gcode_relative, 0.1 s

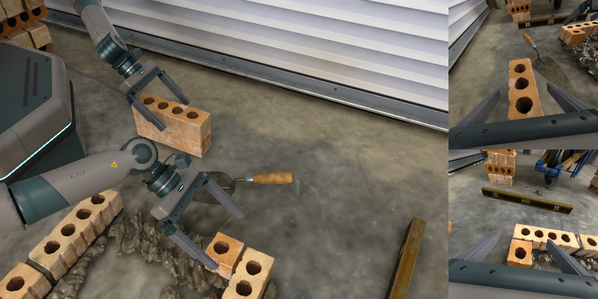R 566 -566 134, 55 -55 -63, -70 -71 0, 128. L 560 -93 116, 53 -53 -66, -71 -70 0, 128. Camera 423 -967 830, 23 67 -71, 95 -32 0

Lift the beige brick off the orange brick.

T1 G91 G1 X0.0 Y-0.1 Z0.0
T2 G91 G1 X0.4 Y-0.7 Z-2.8
